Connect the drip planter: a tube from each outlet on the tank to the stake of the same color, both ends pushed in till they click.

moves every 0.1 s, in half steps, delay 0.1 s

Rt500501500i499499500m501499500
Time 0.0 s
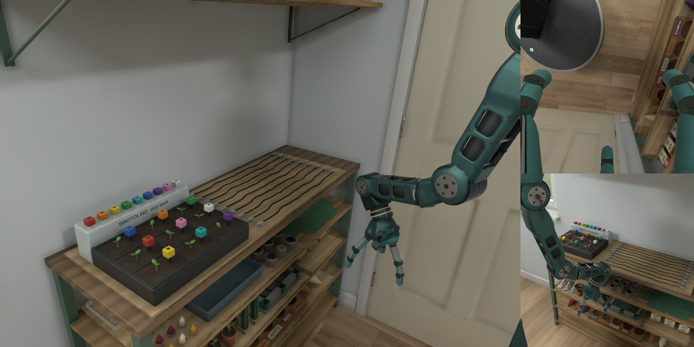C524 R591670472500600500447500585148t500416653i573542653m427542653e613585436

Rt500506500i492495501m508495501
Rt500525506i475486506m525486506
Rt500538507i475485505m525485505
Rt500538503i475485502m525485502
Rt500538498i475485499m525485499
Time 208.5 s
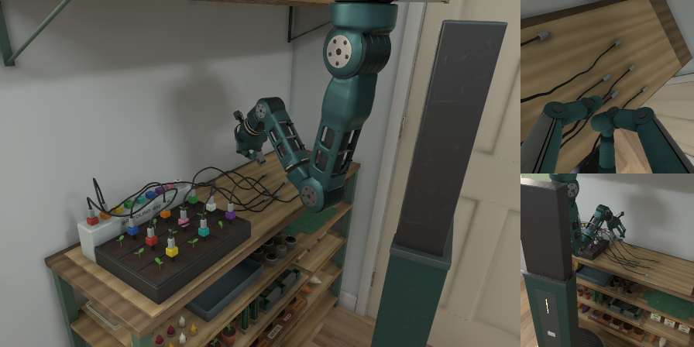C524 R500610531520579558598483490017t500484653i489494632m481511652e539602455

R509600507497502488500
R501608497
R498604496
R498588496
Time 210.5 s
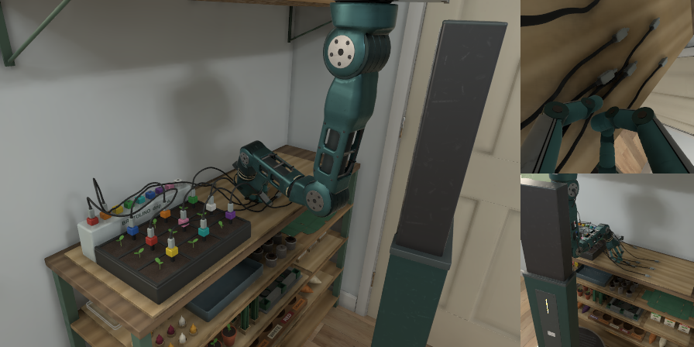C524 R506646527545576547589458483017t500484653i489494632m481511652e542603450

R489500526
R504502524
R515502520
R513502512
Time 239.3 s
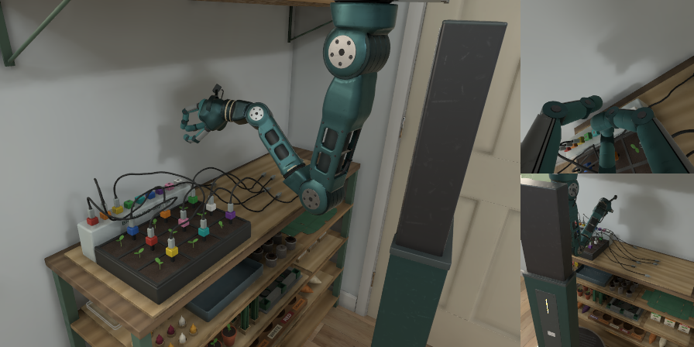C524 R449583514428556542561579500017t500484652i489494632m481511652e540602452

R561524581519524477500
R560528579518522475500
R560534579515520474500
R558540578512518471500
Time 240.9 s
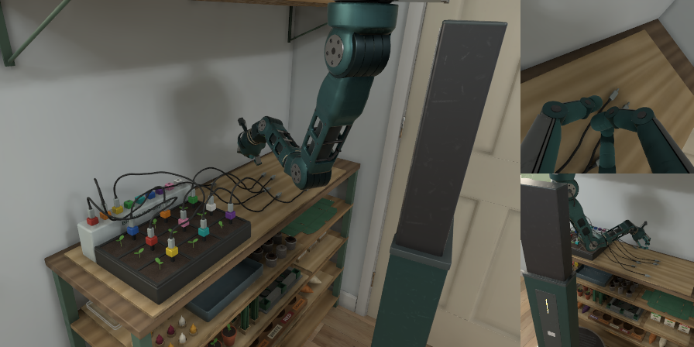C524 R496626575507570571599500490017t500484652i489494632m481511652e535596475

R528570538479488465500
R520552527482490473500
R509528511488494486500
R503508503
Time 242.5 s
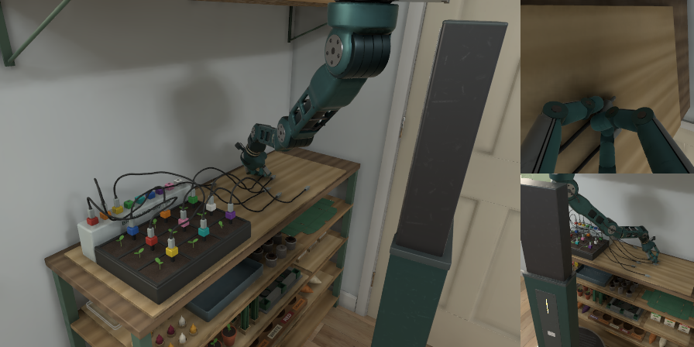C524 R505650590532576557591459504015t500485651i489494632m482510652e526578500

hold
Rt500496503
R504504498497502497500t500495503
R502504499496502495500t500494503
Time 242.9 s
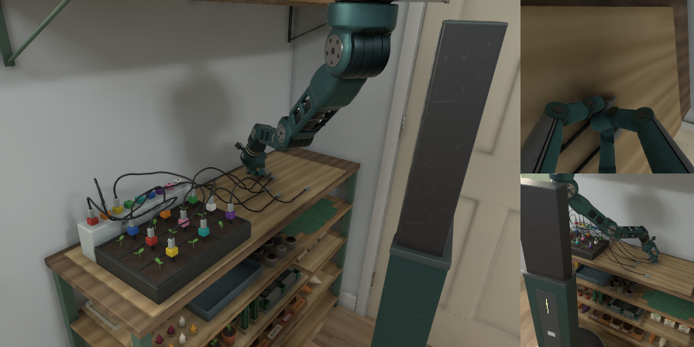C524 R505650590531576557591459504016t500486652i489494632m481511653e526578500

Rt500494502
R502506499499500498500t500493501m501500500
Rt500492501
Rt500492501
R500500500500500500500
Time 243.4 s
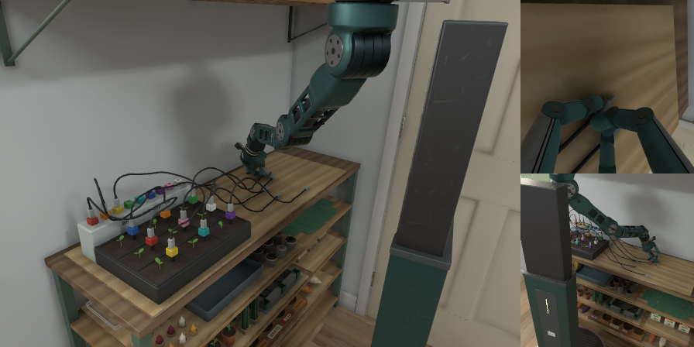C524 R505649590533576556590457504017t500484651i489494632m481511653e525577501

R498500501t500495502
Rt500498503
Rt500502503
Rt500504502
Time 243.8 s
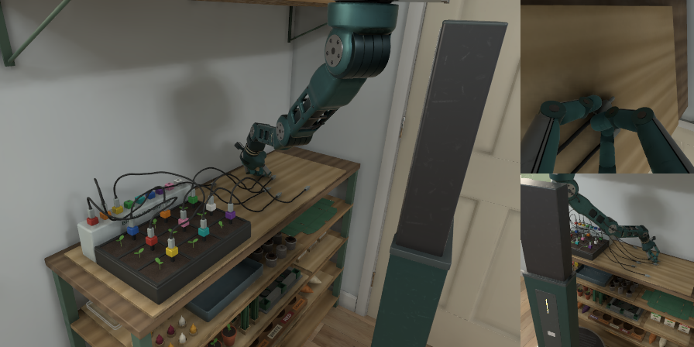C524 R505649591533576556590457504018t500483652i489494632m481511653e525577501

Rt500504501i498499496m503498500
Rt500500499i493496487m519489492
Rt500503499i492495485m521488487
R502502499t500522488i494496486m521488486
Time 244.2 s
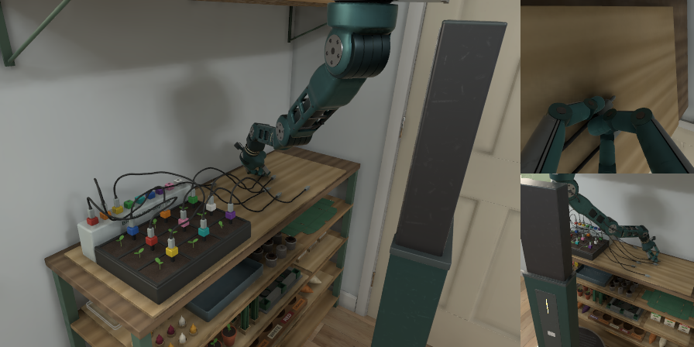C524 R505649591533576556590457504014t500486653i485491624m487507651e525577501

Rt500531481i497498488m520488485
Ri499499490
Rt500527483i500500491m523487484
Rt500521486i500500491m527485482
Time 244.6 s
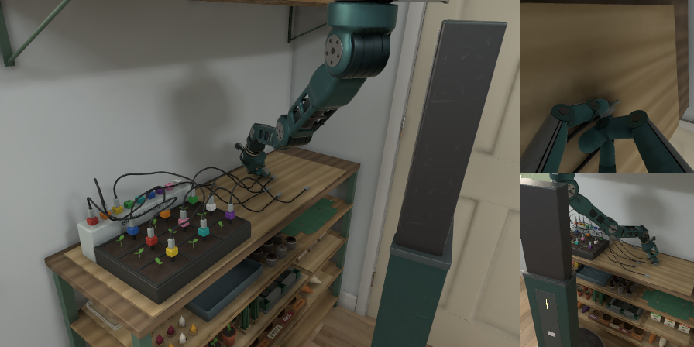C524 R505650590533576556590457504016t500493651i481489610m484509651e525577501

Rt500518488i501501491m529485481
Rm529485481
hold
hold
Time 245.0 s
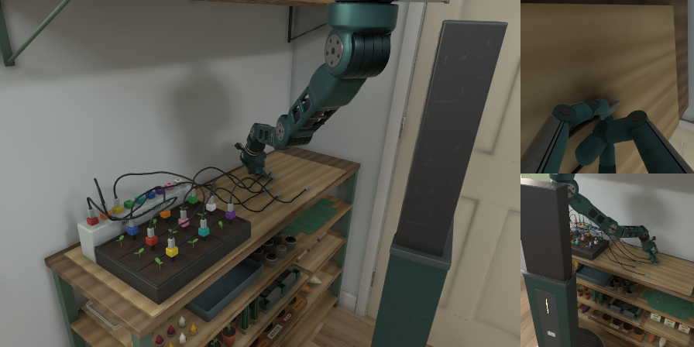C524 R505650590533576556590457504015t500493651i481489599m483510651e525577501

R493480494509502507500
R489458485518502517500
R486440476524502522500
R482422473533504528500
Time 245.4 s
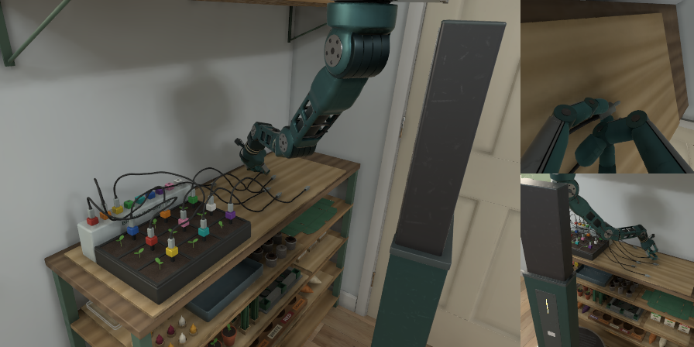C524 R503644589528573562593464500015t500493652i482489599m484509651e528583494

R477412466536504531500
R471408460535504533500
R466408458531502535500
R461410453525498535500
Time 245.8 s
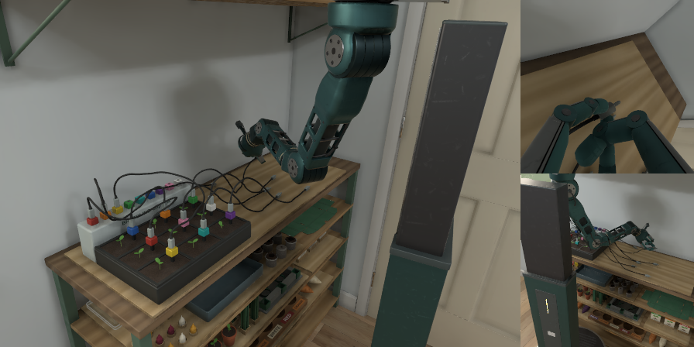C524 R498625582514561578599488491015t500493652i482489599m484509651e533595477

R457412448518494534500
R453416444515492533500
R452422442513492531500
R449426439508490531500
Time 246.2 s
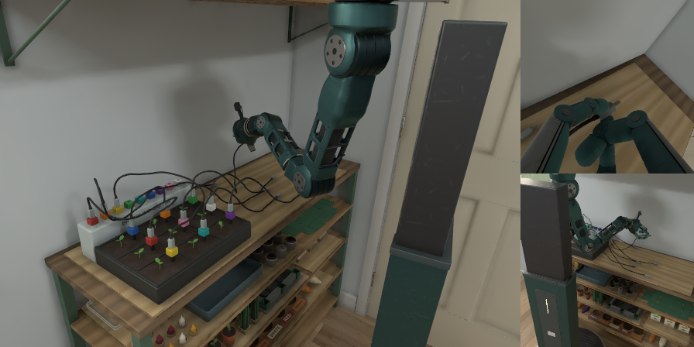C524 R488606570497552585599514496015t500493652i482489599m484509651e537599466

R446432436504486531500
R444438432503484529500
R442442431501484530500
R441446429497482529500
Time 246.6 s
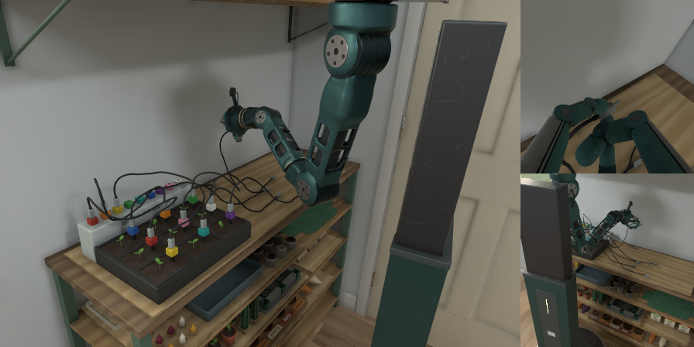C524 R476592556477546586593535506015t500493652i482489599m484509651e538601459

R438450428496480528500
R437458424494478526500
R437462424489476526500
R435464425487476527500
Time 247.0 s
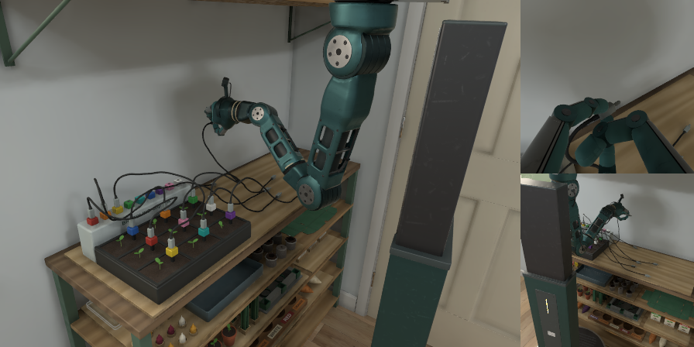C524 R462582540456543578582554517015t500493652i482489599m484509651e539602455

R434470423486476525500
R433478421483474522500
R433480420480472521500
R431486420475472519500
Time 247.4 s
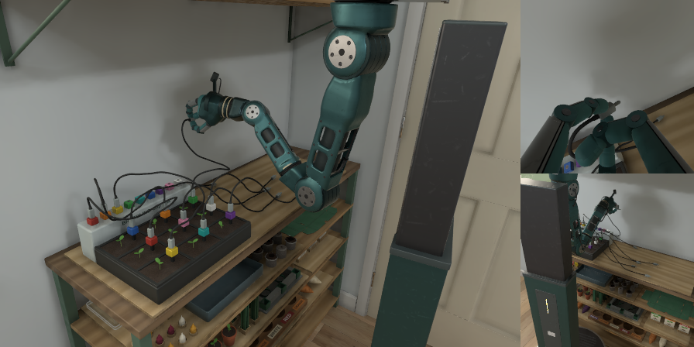C524 R450576525437542566570568523015t500493652i482489599m484509651e537602454

R431494420473472518500
R431500420467470515500
R431508420464470513500
R431518422459472510500
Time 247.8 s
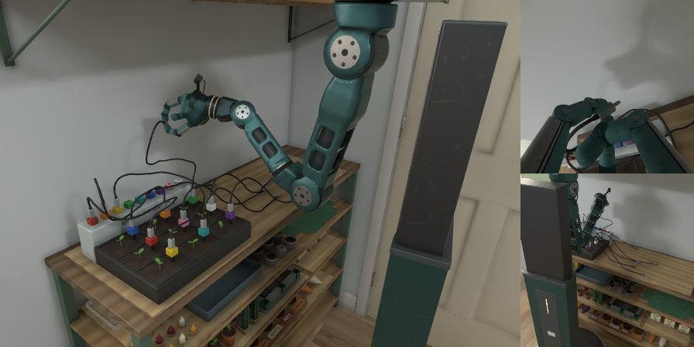C524 R433575505419545538554582519015t500493652i482489599m484509651e534601454

R435532425453472506500
R439546430447474502500
R445560438441478498500
R455576449434482492500
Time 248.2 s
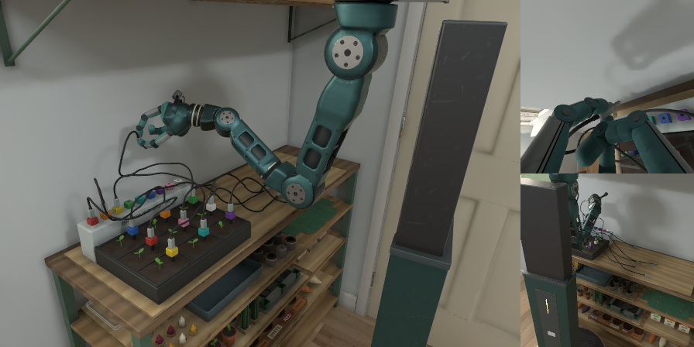C524 R419583488413549505549587498015t500493652i482489599m484509651e529600455

R465588462435488488500
R477598475436494485500
R486598486439498484500
R493580494451500485500
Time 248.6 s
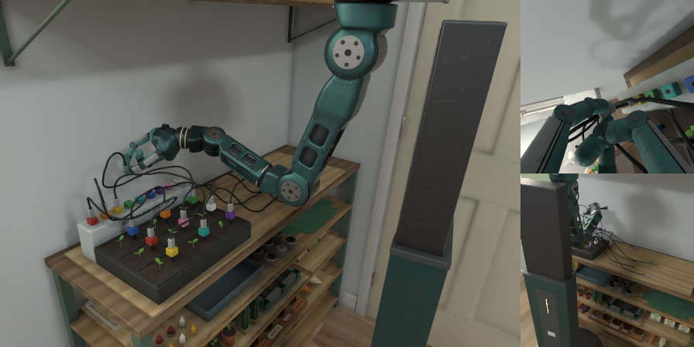C524 R412602479419552473558572462015t500493652i482489599m484509651e526599456

R497558497467502488500
R500530500484502492500
R500510500
hold
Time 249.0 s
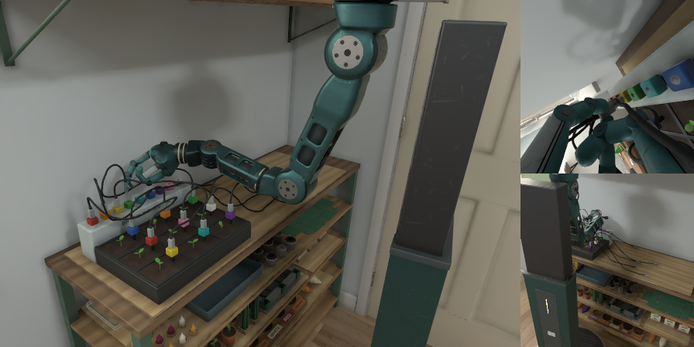C524 R411613478422551463563558448015t500493652i482489599m484509651e524598458

hold
R502514499504500498500
R504530498505500496500
R504530498505500496500
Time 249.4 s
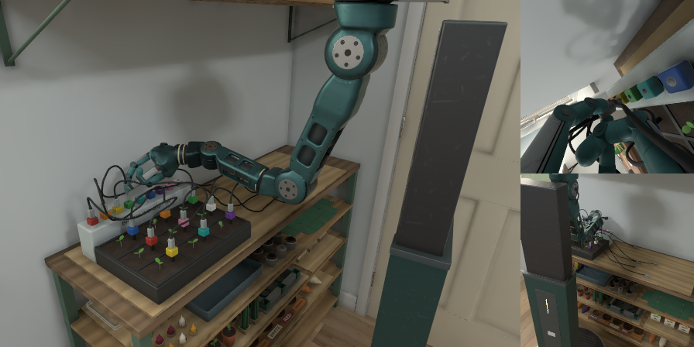C524 R412615478423552463564558449015t500493652i482489599m484509651e524598458

R502522499
R500518500
R500520500
R500524500
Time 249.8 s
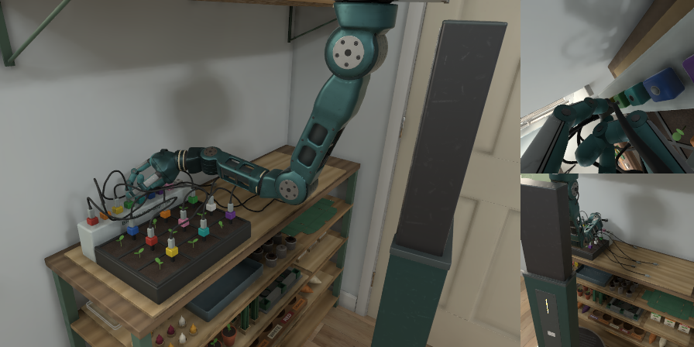C524 R412619478423553464564558450015t500493652i482489599m484509651e525599457

R500528500
R500524500
hold
R497512499
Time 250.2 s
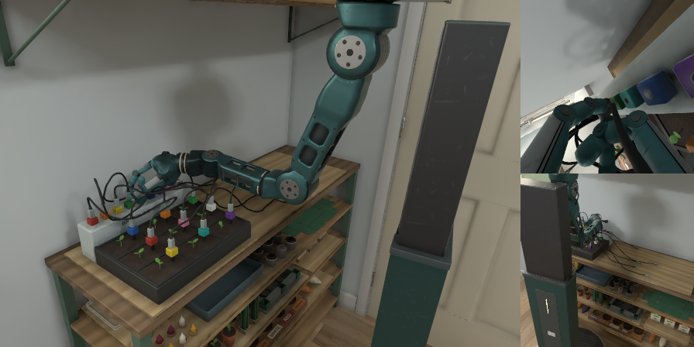C524 R412620478423552464563559449015t500492652i482489599m484509651e524598457

R497504499
R497502499
hold
hold
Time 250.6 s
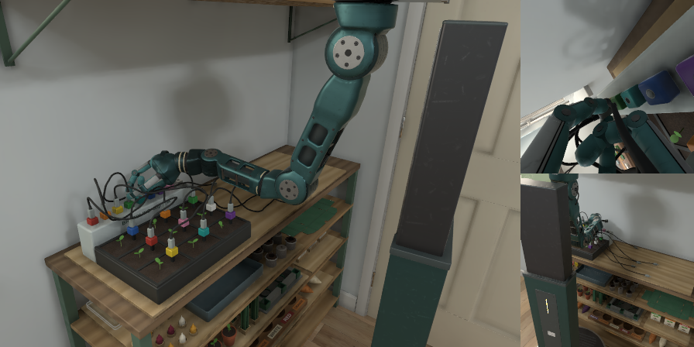C524 R412620478423553464564558450015t500493652i482489599m484509651e525599457

Rt500501498m510494494
Rt500483501m493504501
Rt500483501m490506501
Rt500483500m489507502
Rt500493498m497502501
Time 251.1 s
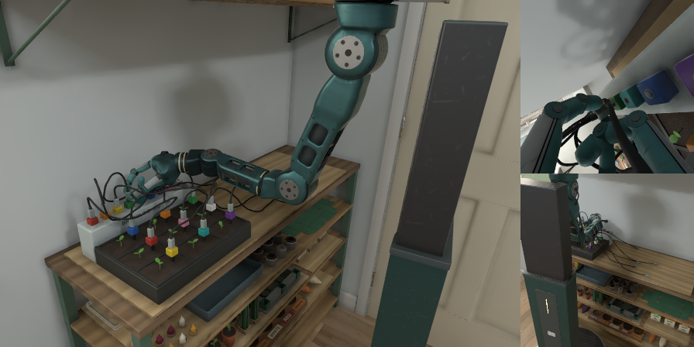C524 R412621478424554464564558450027t500479652i482489599m480512651e525599457

Rt500504497m504498501
Rt500509496m506496500
Rt500508497m505497500
hold
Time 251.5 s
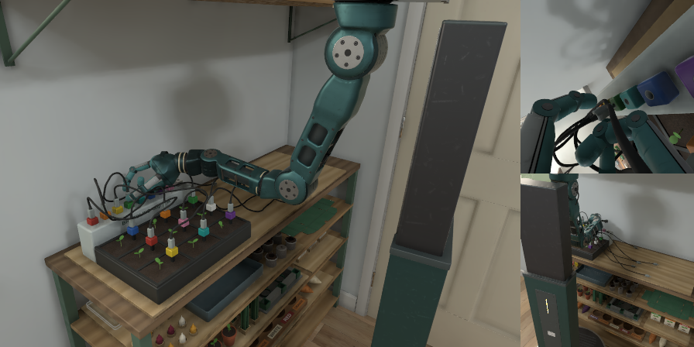C524 R412621478424554464564558450029t500478649i482489599m478513653e525599457

R500500500t500502499
Rt500501500
hold
R499498498497500499500
R498492496492500497500
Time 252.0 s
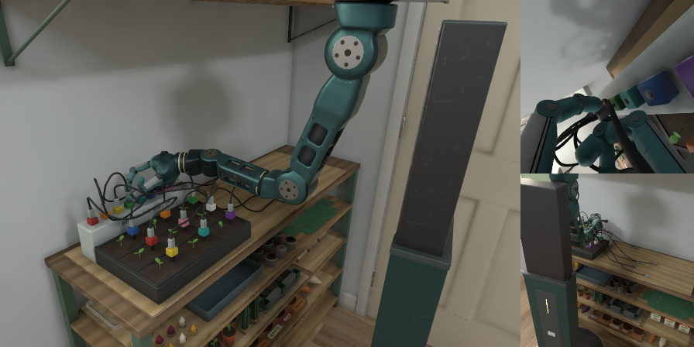C524 R412621478424554464564558450024t500483648i482489599m481511652e525599457

R497482493484500493500
R494480491484500492500
R495482493484500493500
R498490496490500496500
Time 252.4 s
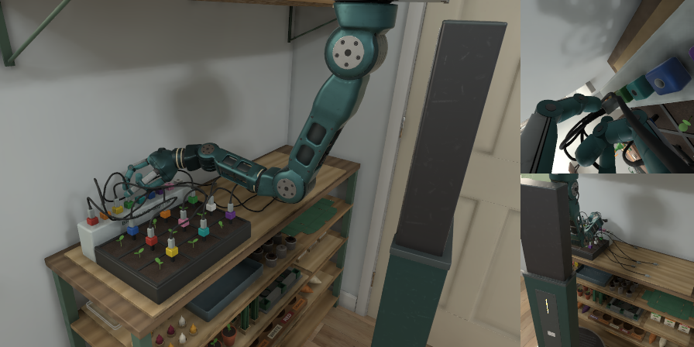C524 R411617477426554459567549444024t500483648i482489599m481511652e523598458

R499496498
hold
hold
Rt500511500m509495500
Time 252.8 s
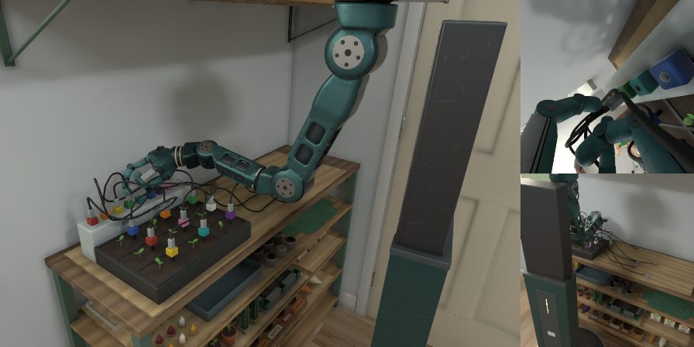C524 R411616476427553457568546443024t500483648i482489599m481511652e522598458

Rt500522495m521488488
Rt500519495m521488487
Rt500523487m520488485
Rt500529479
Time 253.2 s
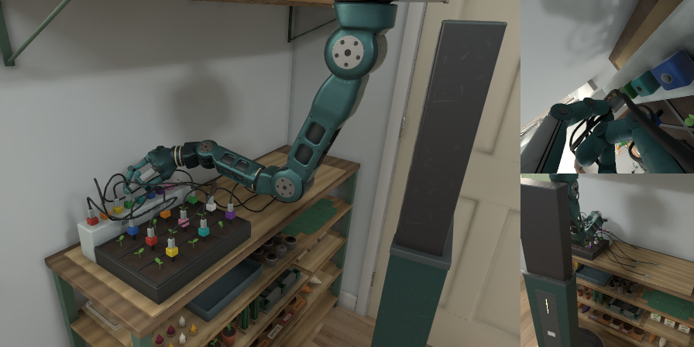C524 R411616476427553457567547443010t500494648i482489599m489506650e522598458

Rt500528480m520488485
Rm521488484
Rm523488483
Rm518489486
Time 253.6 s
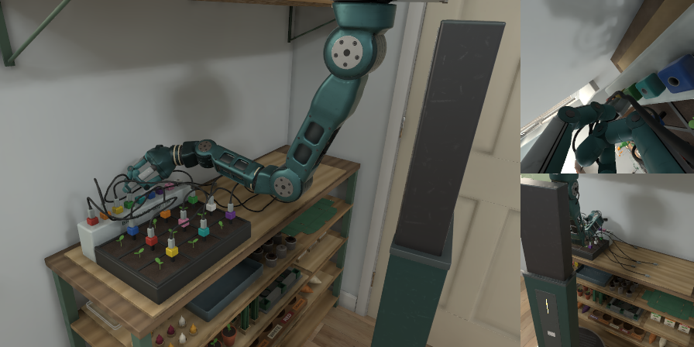C524 R410615477426553458567547443007t500504645i482489599m491505649e522597459

hold
hold
R510510494
R509510494
R509514494
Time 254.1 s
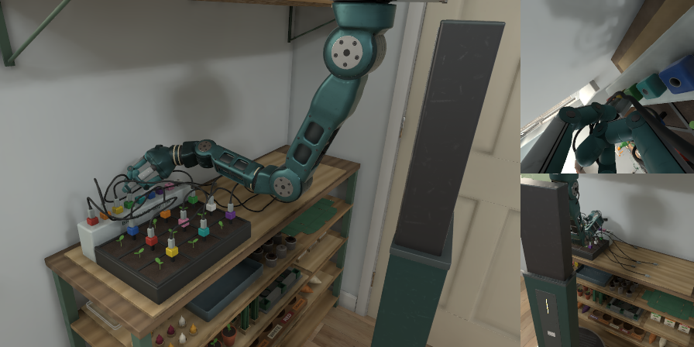C524 R409615477426552458567548443008t500504644i482489599m490506649e522597459

R509518494
R509524494
R510528494t500518484
R510534494
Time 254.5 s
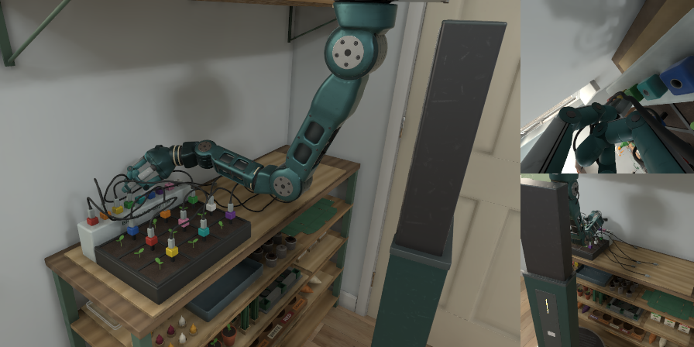C524 R409615477426552457566548442008t500505644i482489599m490506649e521597459

R510538494
R510542494
R510548494
R510552494
